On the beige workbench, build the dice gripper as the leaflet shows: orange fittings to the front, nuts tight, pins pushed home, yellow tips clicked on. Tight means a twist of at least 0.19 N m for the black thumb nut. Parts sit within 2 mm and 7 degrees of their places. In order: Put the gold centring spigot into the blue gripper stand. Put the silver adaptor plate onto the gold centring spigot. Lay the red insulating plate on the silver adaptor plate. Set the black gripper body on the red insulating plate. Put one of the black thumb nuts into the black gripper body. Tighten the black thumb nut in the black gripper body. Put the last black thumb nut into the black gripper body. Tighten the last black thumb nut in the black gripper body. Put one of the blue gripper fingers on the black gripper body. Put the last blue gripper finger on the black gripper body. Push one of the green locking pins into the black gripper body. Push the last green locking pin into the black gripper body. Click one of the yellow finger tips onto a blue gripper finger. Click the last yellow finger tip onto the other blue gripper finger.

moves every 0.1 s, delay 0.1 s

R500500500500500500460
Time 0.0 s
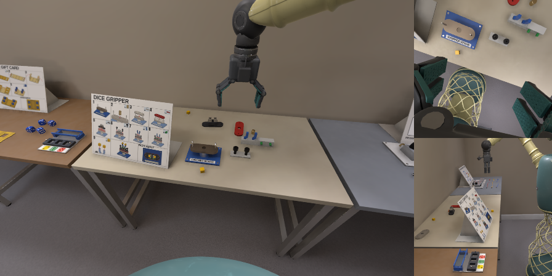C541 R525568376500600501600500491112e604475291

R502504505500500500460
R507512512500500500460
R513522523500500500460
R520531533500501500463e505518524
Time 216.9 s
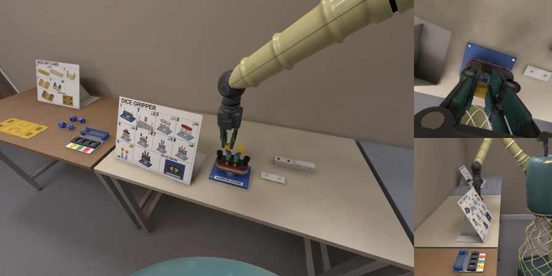C541 R520609374504600501596496471019e586478307

R501502499
R501500500
R500499500
R500498500
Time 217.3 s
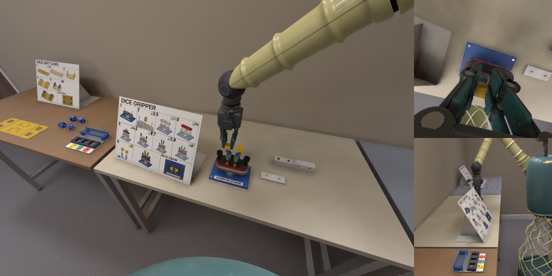C541 R520608373504600501596496471019e586478306

hold
hold
hold
hold
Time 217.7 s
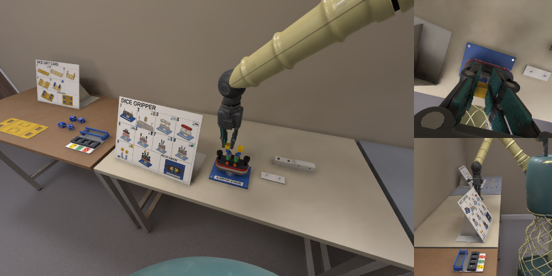C541 R520608373505600501596496471019e586478306

hold
R500499500500500500510
R500499500500500500507
hold
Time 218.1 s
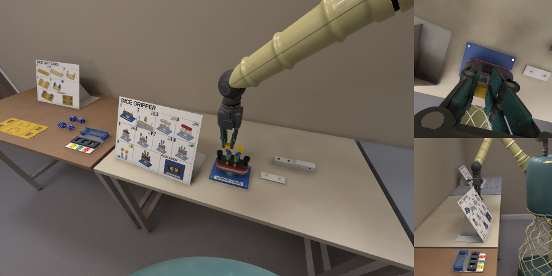C541 R521608373504600501596496471023e587478306

hold
R501501499e503501500
R505501498e505501499
R506501498e505500498
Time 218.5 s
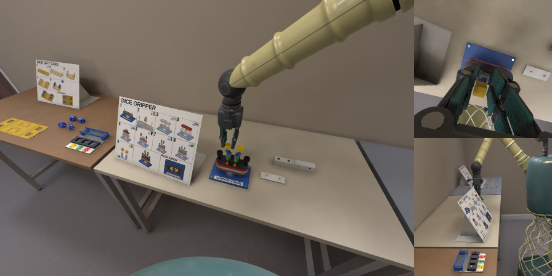C541 R521608373504600501596496471026e587478306

Re502500499
R499501500
R496501501
R496499501
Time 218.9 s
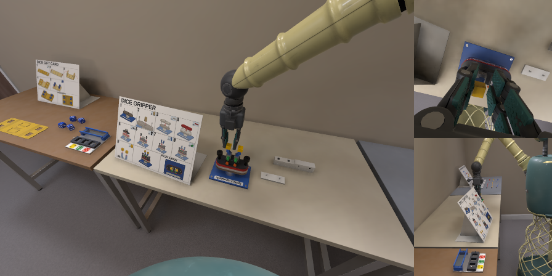C541 R522608373504600501596496471026e588478305

R496495501
R497491500
R499489500
R503481499e510497491
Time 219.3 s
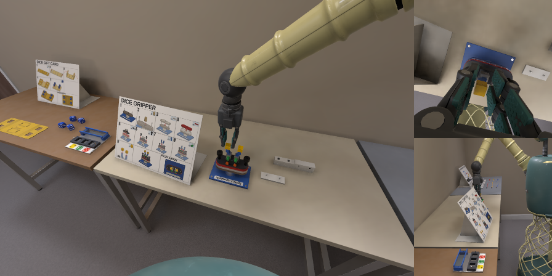C541 R521606373504600501596496471026e587477305

R507470498500501502500e521496484
R512466497499501503500
R515469496499500503500
R512479498499500502500
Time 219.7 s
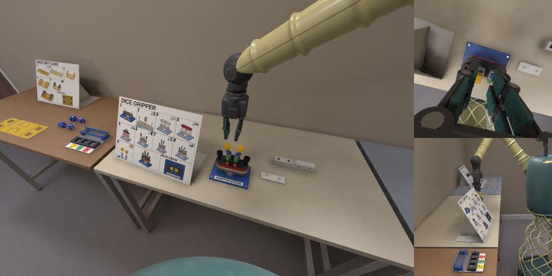C541 R523595373502600501595498470026e594475299

R505491499
hold
hold
hold
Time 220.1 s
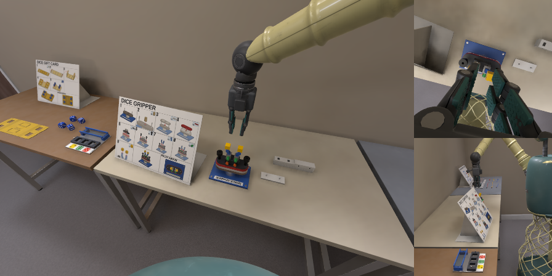C541 R527590372500600500595500470026e599475295

R500500500500500500540
R500500500500500500540
R500500500500500500540
R500500500500500500521
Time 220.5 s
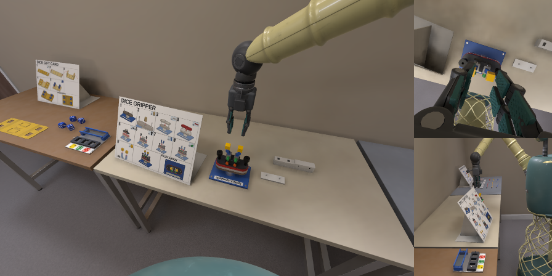C541 R527590372500600500595500470049e599475295

hold
hold
hold
hold
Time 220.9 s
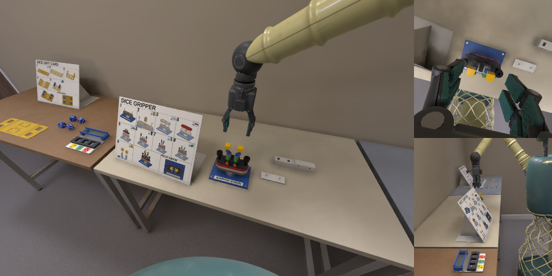C541 R527590372500600500595500470070e599475295

hold
hold
hold
hold
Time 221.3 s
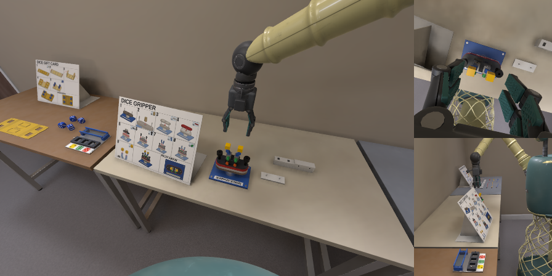C541 R527590372500600500595500470070e599475295

hold
hold
hold
hold
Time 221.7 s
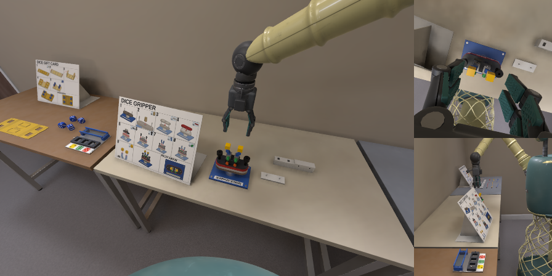C541 R527590372500600500595500470070e599475295

done
